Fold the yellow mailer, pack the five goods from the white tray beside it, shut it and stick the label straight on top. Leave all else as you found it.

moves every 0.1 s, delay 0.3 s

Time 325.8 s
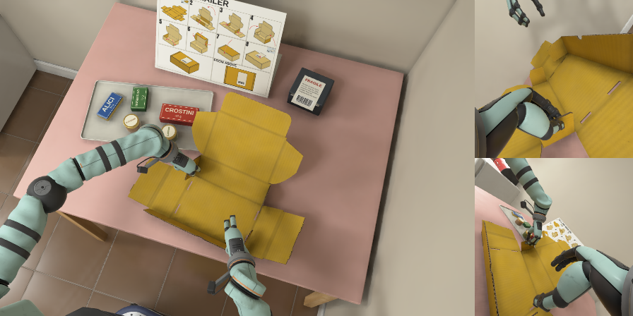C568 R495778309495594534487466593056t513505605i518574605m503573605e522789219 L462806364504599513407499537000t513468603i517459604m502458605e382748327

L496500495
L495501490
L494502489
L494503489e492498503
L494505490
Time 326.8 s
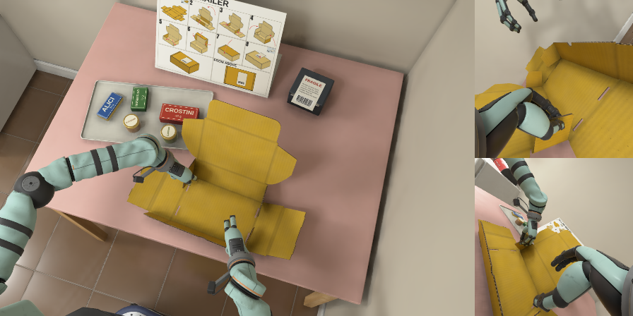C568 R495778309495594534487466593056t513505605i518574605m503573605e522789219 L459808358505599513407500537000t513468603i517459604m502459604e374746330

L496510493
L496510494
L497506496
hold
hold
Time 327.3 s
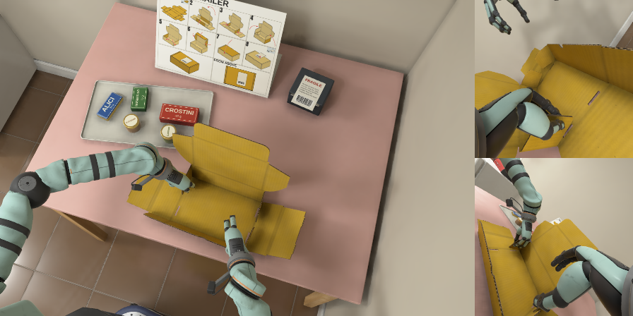C568 R495778309495594534487466593056t513505605i518574605m503573605e522789219 L458813354505599513407500537000t513468603i518459604m502459604e371748330

hold
L498502500
L498505500
L499506501
L499505501t502470483i498520488
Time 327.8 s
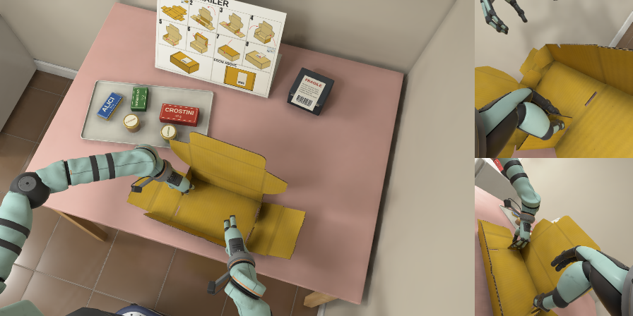C568 R495778309495594534487466593056t513505605i518574605m503573605e522789219 L457814353505599513407500537000t513468603i518459604m502459604e371749330

L499504500
L499505501
L499506501
hold
hold
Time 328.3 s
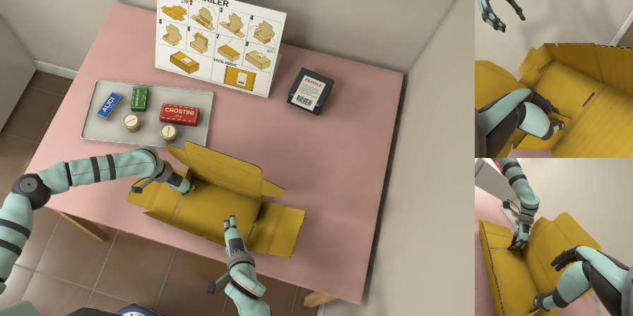C568 R495778309495594534487466593056t513505605i518574605m503573605e522789219 L457816353505599513407500537000t513468603i517459604m502459604e371750330

hold
L499506501
L499508501
hold
L499508501t505469482i499519488m502510495
L499509501
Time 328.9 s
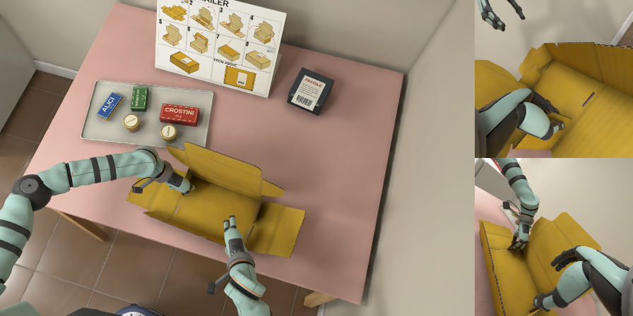C568 R495778309495594534487466593056t513505605i518574605m503573605e522789219 L457816353505599513407500537000t513468603i517459604m502459604e372751330

hold
hold
R489499512501501500500
R478499524502502500500 L498509501
R471500532502502500500
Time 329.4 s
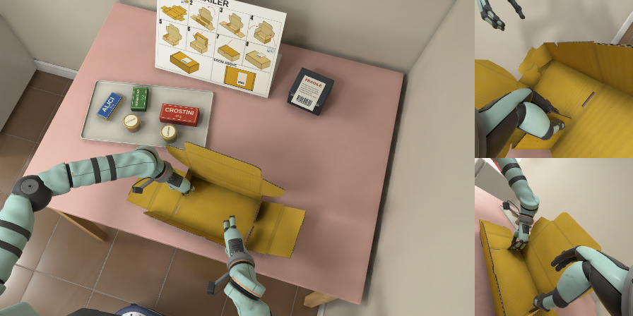C568 R495778309495594534487466593056t513505605i518574605m503573605e522789219 L457816353505599513407500537000t514468603i517459604m504459604e372751329

R466500537503502500500e475507540
R464500539503502500500e470507541 L499509501
R463500539503503500500
R463499540504503500500
R466499539504502500500
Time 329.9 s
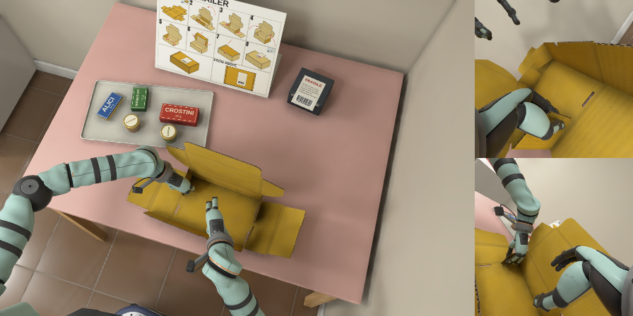C568 R481779324496593537490463592056t513505605i518574605m503573605e515791233 L457816353505599513407500537000t514468603i517459604m504459604e372751330

R478497538503502500500
R491494538
R502493536
R510493534
R513496533
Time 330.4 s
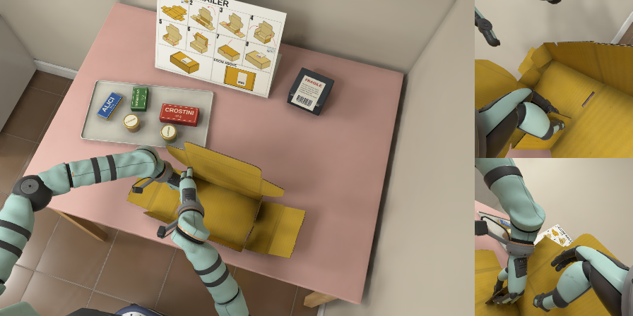C568 R465778345498591541494458591056t513505605i518574605m503573605e500790252 L457816353505599513407500537000t514468603i517459604m504459604e372751330

R514501532
R513505530
R512507527m500502500
R510509524m500503500
R509509521m500504501
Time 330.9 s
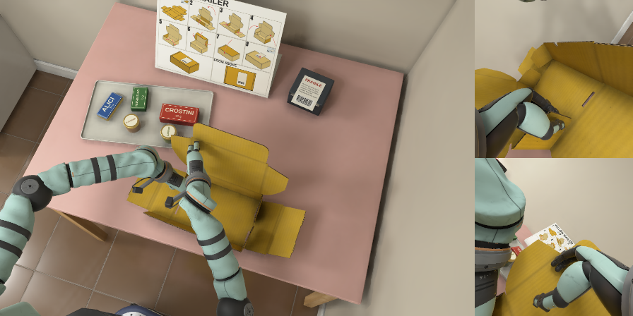C568 R470777363497591542494458591055t513505605i518574605m504572605e497780263 L458816353505599513407500537000t514468603i517459604m504459604e372751330

R506506513m499505501
R502501503
R496495488m499505500
R491490475
R487488465m500503500
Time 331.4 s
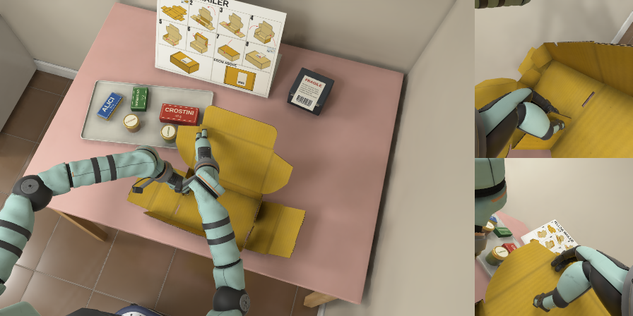C568 R474781373498591542494458591055t513505605i518574605m504572605e495775267 L458816353505599513407500537000t514468603i517459604m504459604e372751330

R485488459m500501500
R488491455499499501500
R497495454497498500500m500498500
R516498459495496499500m500497500
R532500465494494499500
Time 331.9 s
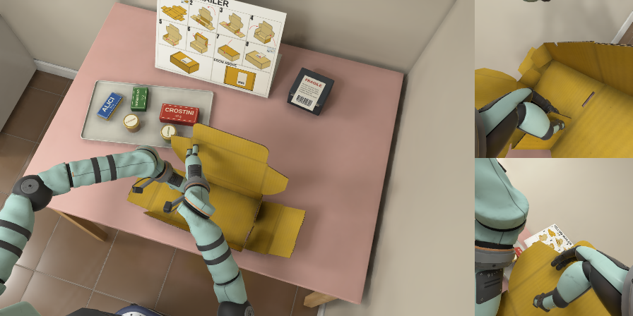C568 R468775356498590543494457590057t513505605i518574605m503577605e497783261 L458816353505599513407500537000t514468603i517459604m504459604e372751330

R541500469493494500500
R544500471492494500500
R544501471492493499500
R544502472492493499500
R544505473493492498500
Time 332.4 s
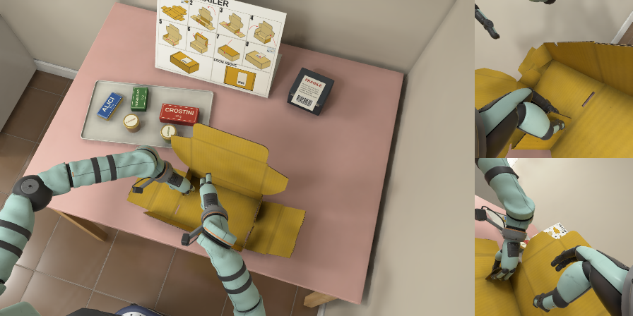C568 R481775336495594535486465593056t513505605i518574605m503574605e510786247 L458816353505599513407500537000t514468603i517459604m504459604e372751330

R545508475493491498500e519492473
R545511477493491498500e514493476
R545513478493491497500e512493479
R545514478493490497500e511492482
R545515479494490497500e510492485 L498510501
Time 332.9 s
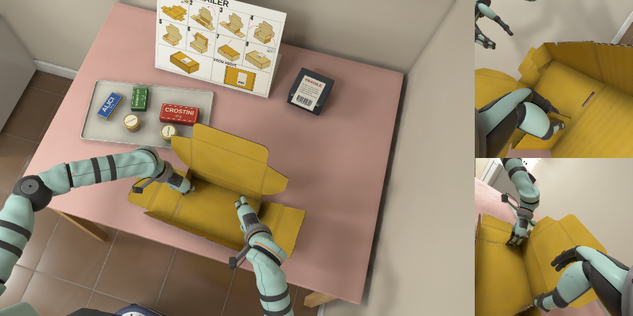C568 R505778320494597522471477593056t513505605i518574605m503574605e524781231 L458816353505599513407500537000t514468603i517459604m504459604e372751330

R544514479494491497500e509491488
R544514479493491497500e508490492
R544514479493490496500e507488495
R542514480494491496500e506488498
R537512482495492497500e504489502
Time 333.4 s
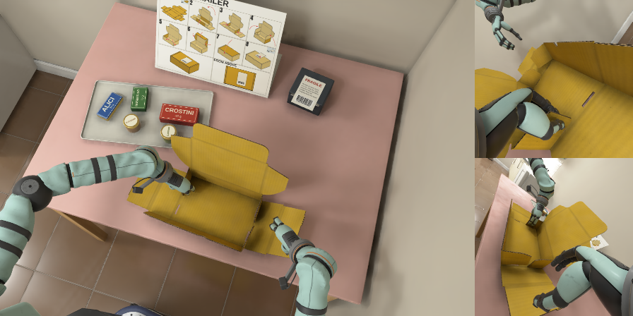C568 R530786308496599510453489588056t513505605i518574605m503574605e530777221 L458816353505599513407500537000t514468603i517459604m504459604e372751330

R529509486495494498500e503491504
R516504493497497498500
hold
R500499501
hold
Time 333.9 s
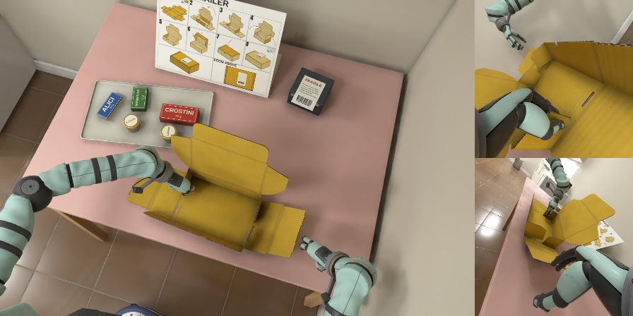C568 R550793297499600501441499580056t513505605i518574605m503574605e532771220 L458816353505599513407500537000t514468603i517459604m504459604e372751329

hold
hold
R499500502
R499500503
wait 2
R499499501
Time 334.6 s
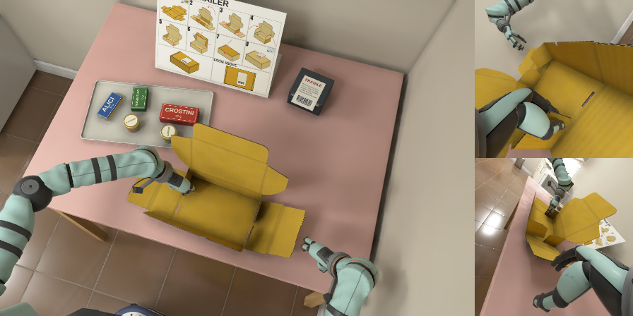C568 R551793297500600501440500580056t513505605i518574605m503574605e533771220 L458816353505599513407500537000t514468603i517459604m504459604e372751329

hold
R498506501
R497519502
R496528502
R496531502
R492524504500498500500
R486510508499496500500
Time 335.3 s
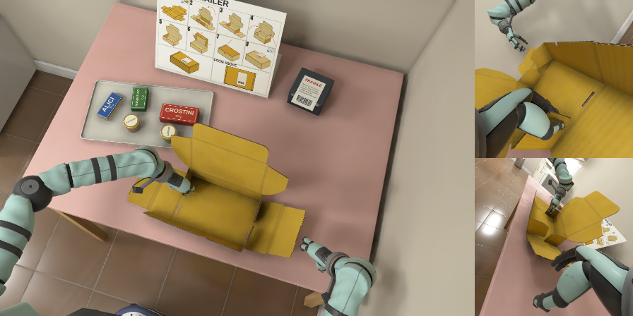C568 R550797298500600501440500580056t513505605i518574605m503574605e532773221 L458816353505599513407500537000t514468603i517459604m504459604e372751329

R482496512499493500500
R481489514500490500500
R478488517500487499500
R478485519499486499500i501503500
R480482518499487499500i500501500m501500500
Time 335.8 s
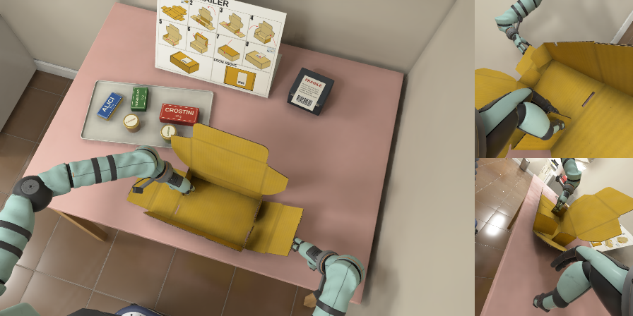C568 R545806300500600500436499577054t513505605i517570606m503574605e529778223 L458816353505599513407500537000t514468603i517459604m504459604e372751329

R479482516500488500500
R477483515500490500500
R476484515500492500500m500501500
R475485515500495500500
R473487513
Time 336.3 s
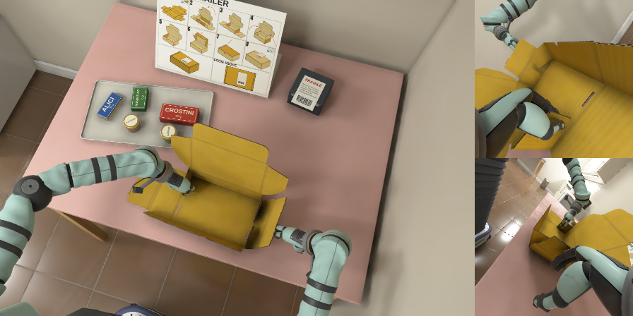C568 R534798309500600500419500559056t513505605i518574605m504573605e528773234 L458816353505599513407500537000t514468603i517459603m504459604e372751329

R473491511500499500500e493503511
R474495511
R474500511
R476503510
R477507509500500501500m500503500
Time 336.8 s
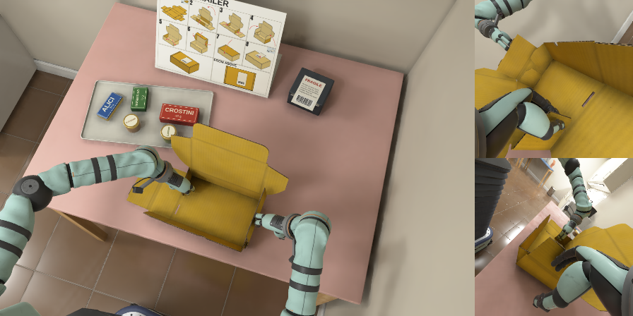C568 R520791316501600500415501552056t513505605i517574605m504573605e525771241 L458816353505599513407500537000t514468603i517459604m504459604e372751329

R480512508
R483516507
R487518506i501504500m500501500
R491520504i501505500
R495523502i501506500m500501500
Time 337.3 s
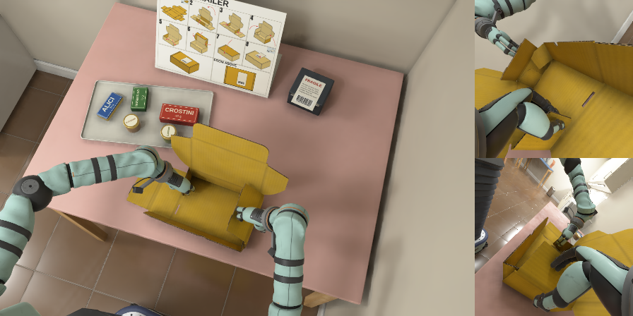C568 R508794321500600500415500552054t513505605i517570605m504574605e521774244 L458816353505599513407500537000t514468603i517459603m504459604e372751330

R498524501
R501525500i501507500
R503527499i501508500
R506527498i500501500
R509530497i499498500m500502504e493511498
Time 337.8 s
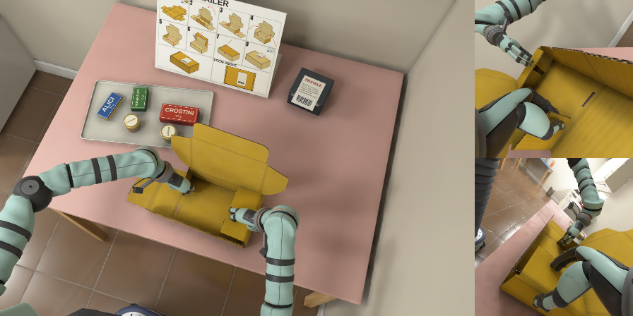C568 R504803323499600501415499552054t513505605i518570605m503573604e518779245 L458816353505599513407500537000t513468603i517459604m504459604e372751329

R511535497i499496500m500501506 L501511501
R503502503500500500500t500499500m500501507 L503502503
R502502504i499493501m500499509
Rm501501506 L502503502500500500500
R501501498497500498500i500499500
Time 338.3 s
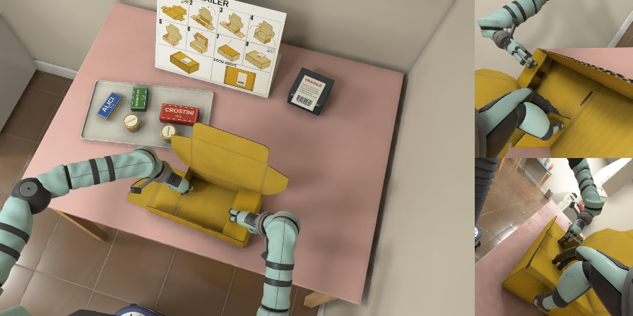C568 R504807323496600506414493551059t513505605i518580605m503575599e515783243 L457816353506599513407500537000t512468603i517459604m504459604e373752329

Ri500501500
hold
Rm500498500 L499503499
Rm500498499
Rm500497499
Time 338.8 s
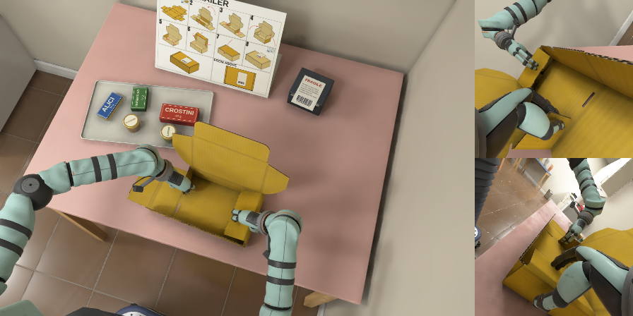C568 R505807324496600505414494551058t513504605i517573605m504578608e516783243 L458816354505599513407500537000t513468603i517459604m504459604e372751330

Rm500496498
Rm500495498
Rm500494497
hold
L499501499
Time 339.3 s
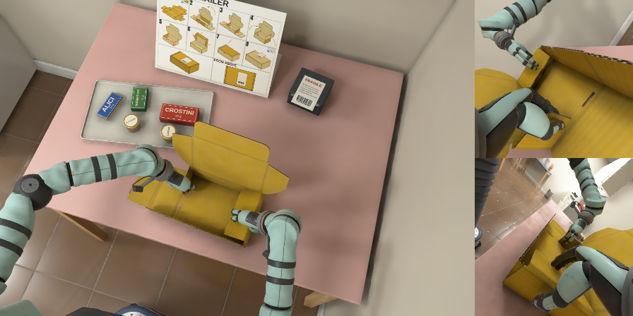C568 R505807324496600505414494551059t513504605i517574605m504578607e516783243 L458816354505599513407500537000t513468603i517459604m504459604e372751330

Rm500496499 L499499499
hold
Rm499497500
Rm499499501
hold
Rt500501500m500499501
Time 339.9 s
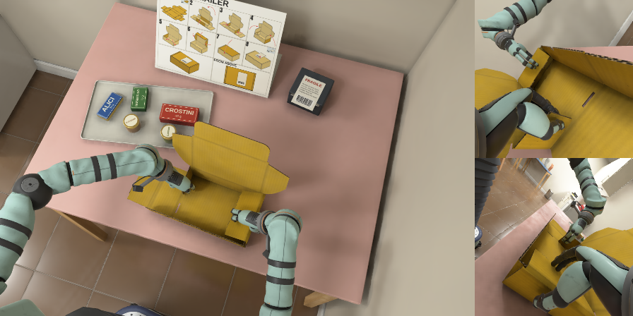C568 R505807324496600505414494551056t513504605i517574605m504572604e516783243 L458816354505599513407500537000t513468603i517459604m504459605e372751330

R499501499499500499500m500501501
R499503498498501498500
R499505497497501497500
R499505497497501497500
R499504497498501498500m501500501
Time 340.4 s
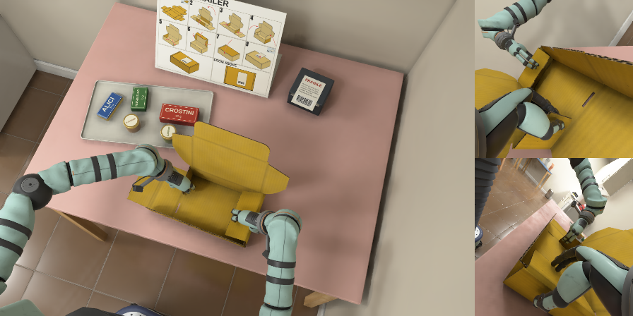C568 R505808323497600504414496552056t513505605i517574605m503573605e516783243 L458816354505599513407500537000t513468603i517459604m504459605e372751330

R500505498498500499500 Li499519489m501511493
R501505498
R501505498
R501505498m500498500
R501505498m500497500
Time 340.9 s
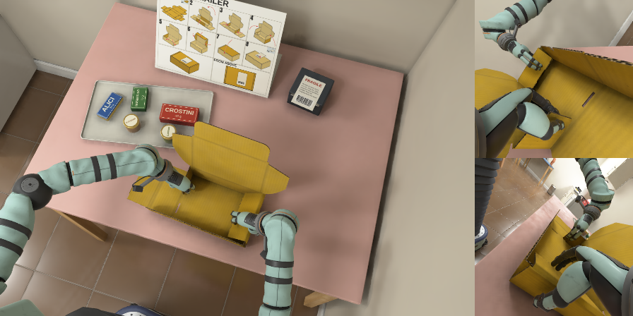C568 R505811322500600500415500553057t513505605i517574605m504575606e516783243 L458816354505599513407500537000t513468603i517459604m503459605e372751330

R502505498
R502505499m500497500
R502505499
R502506498
R501506498m500497500
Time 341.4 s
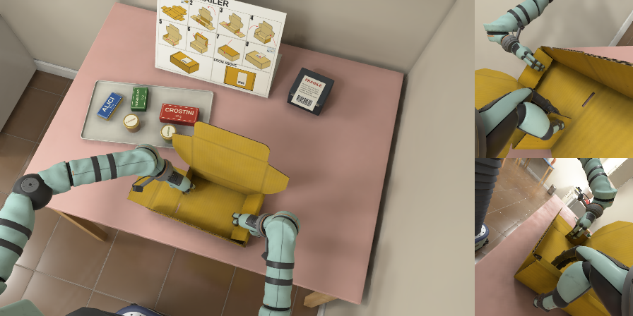C568 R506813322500600500415500552057t513505605i517574605m504575606e516784242 L458816354505599513407500537000t513468603i517458604m502459604e372751330

R501504498
Ri500499500
Rm499496500
hold
Rt500503500i501500500m499498500
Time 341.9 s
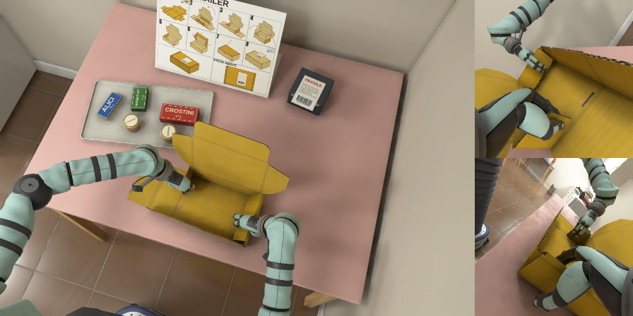C568 R507816322500600500415500552057t513505605i517574605m504575605e515785242 L458816354505599513407500537000t513468603i517459604m502459604e372751330

R503503499500498500500t500505500i500501500m500499500
R505505500501495502500m500500501
R507506500501493502500t500504500
R507506500501493502500t500504500m500499500
R507506500501493502500t500504500m500499500 Lm502512492
R507506500500494502500t499504500i500499500m500500499
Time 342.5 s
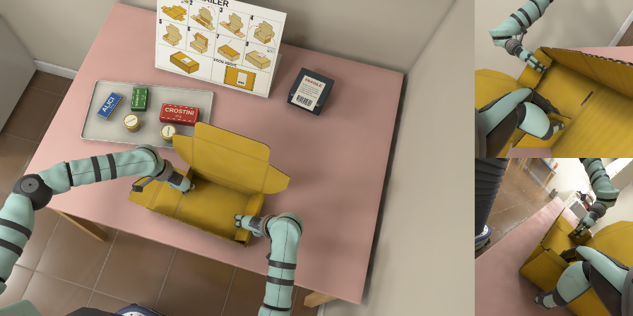C568 R508817322498600501412498548054t513509605i518575605m503577605e515784242 L458816354505599513407500537000t513468603i517459604m502458604e372751330

R504504499500496501500m500499500
Rt500503500m500499500
Rt500503500
Rt500503500
Rm500499501
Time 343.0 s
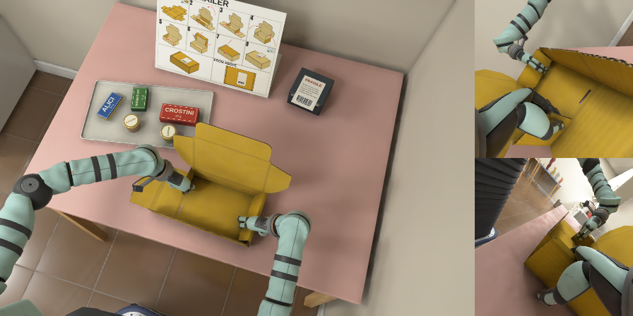C568 R511820322494600502408493538051t512514605i518578605m503579605e514782246 L458816354505599513407500537000t513468603i517459604m504458604e372751330

Rt500503500
hold
Rt500502500m500500499
Rt500503500 Lt506470483
hold
Rt500503500
Rt500503500m500500501
hold
Rt500503500
Rt500503500
hold
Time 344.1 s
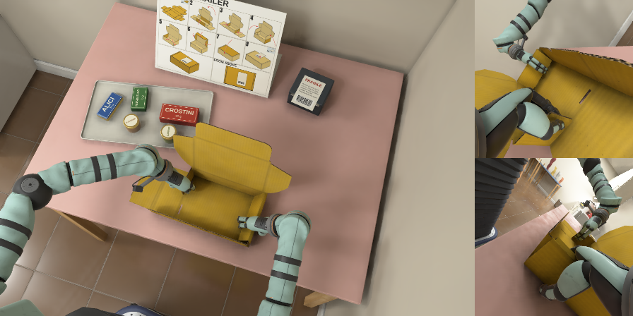C568 R511820322494600502408494538044t513522605i518578605m503580605e514782246 L458816354505599513407500537000t513468603i517459604m504458604e372751330

Rt500502500
hold
Rt499502500
R500501499t499503500
R500502499
R500503499t500503500
R500504499t500503500
R500504499t500503500m500501500
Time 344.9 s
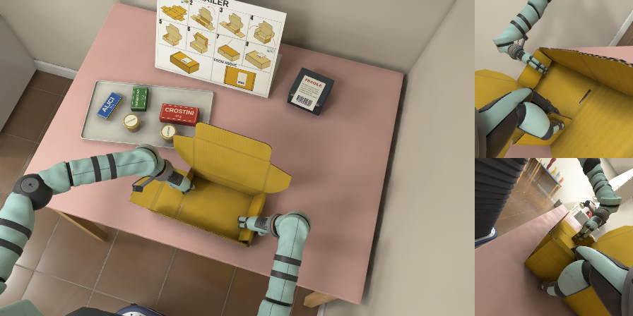C568 R511820322494600502408494538039t513527605i518578605m503580606e514782246 L458816354505599513407500537000t513468603i517459604m504458604e372751330

Rt501504499i500494501m500499500
R500504498t502517492i500484500m500493499
Rt504529485i499475499m500488499
R500505499t505532481i499474497m500488499
Rt505533481i499477496m500491499
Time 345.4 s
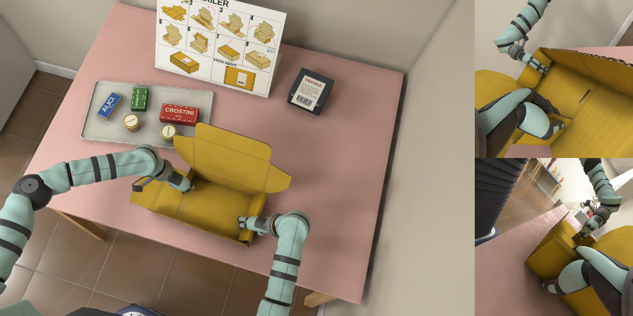C568 R511820322494600502408494538036t513530605i518578605m503580606e514782246 L458816354505599513407500538000t513468603i517459604m504458604e372751330

Rt505534480i500479496m500493499
Lt507470482
Rm500495499
hold
hold
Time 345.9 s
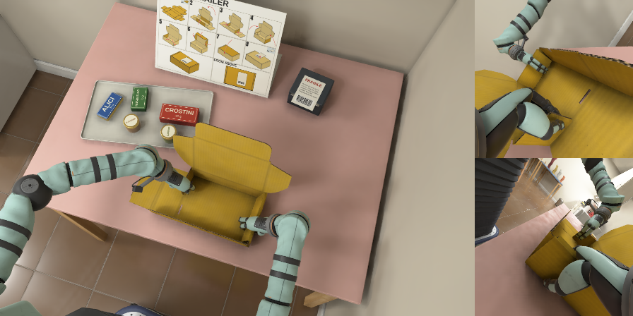C568 R511820322496600502408495538023t513533604i518568605m503569605e514782247 L458816354505599513407500538000t513468603i517459604m504458604e372751330

hold
R499504498
R499502498
R500501499
hold
R499501499
R499500499
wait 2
R499502499t504527486i499485497m500497499
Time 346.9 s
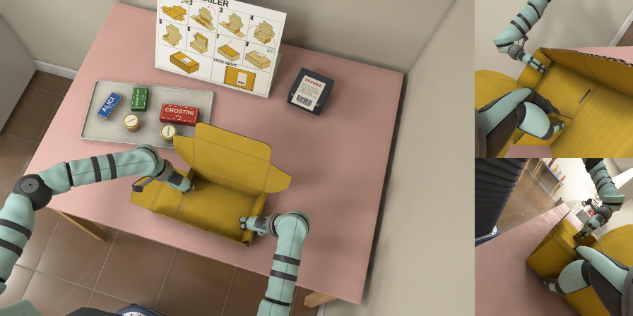C568 R511820322496600501408496538022t513533604i518568605m503569605e514782246 L458816354505599513407500538000t514468603i517459604m504458604e372751330

R499504499t503520491i499490499m501500500
R499507499t502515494i499494499m500502500
R499510499t501512496i499496500m500503500
R499511499t501511496i500496500
R500512499t501510497i500496500
R500513498t501509497i500497500m500502500
R500514498t501508497i500498500
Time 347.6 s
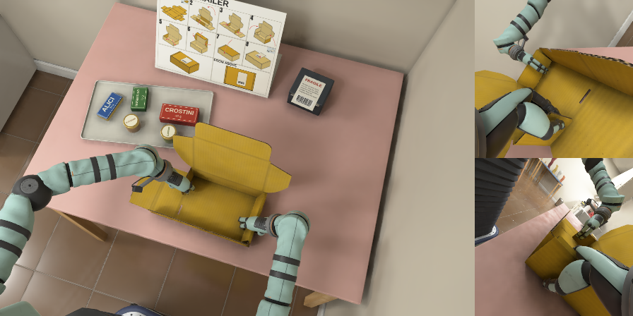C568 R511820322496600502408495538026t513532604i518569605m504571605e514782247 L457816354505599513407500538000t514468603i517459604m504458604e372751329

hold
Rt501507498i500499500m500501500
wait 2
Ri500499500
Rt500507498
hold
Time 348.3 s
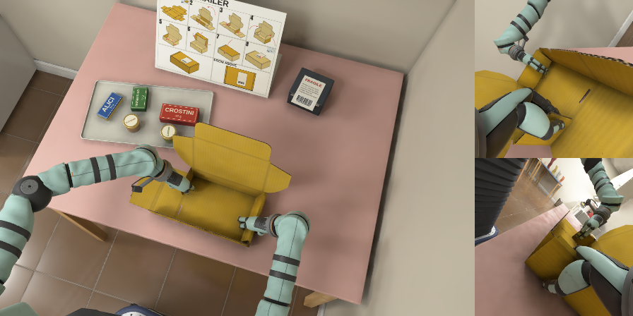C568 R511821322495600502408495538028t513531604i518570605m504573605e513782247 L457816354505599513407500538000t514468603i517459604m504458604e372751329

hold
R500512498t501514495i499493500m500498500
R500510498t503525489i499485499m500494500
R500508498t505535480i499476496m500489499
R500507498
R500506499t505535480i500478495m500493499
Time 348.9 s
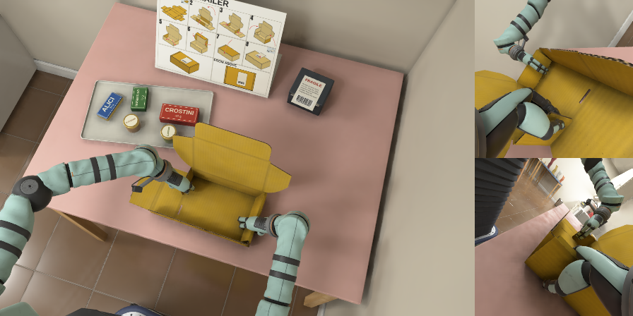C568 R511821322495600502408495538028t513531604i518570605m504573605e513782247 L457816354505599513407500538000t514468603i517459604m504458604e372751329

Rm500495499
R499505498
hold
R499505499
hold
